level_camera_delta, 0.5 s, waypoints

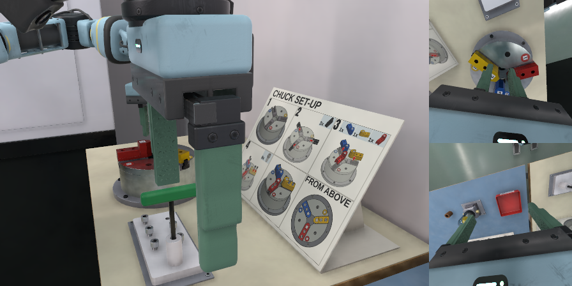R -22 113 217, 0 100 0, -36 0 93, 110. L -157 232 820, 1 100 0, -98 1 17, 32. Base. Camera 413, -1 31 95, 100 2 0

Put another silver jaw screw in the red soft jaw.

R500500500 L498572392500409500500 B500500500
